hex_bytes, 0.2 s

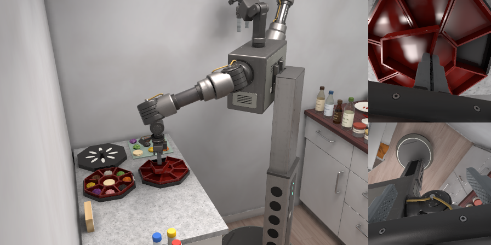R 312 398 2087, 0 100 1, 48 0 88, 110. L -162 997 1684, 0 100 0, -1 0 100, 2. Base. Camera 1936, -1 42 91, 100 3 0

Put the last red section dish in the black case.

800800800800800800000858A8B80781580D65EFFF800800800
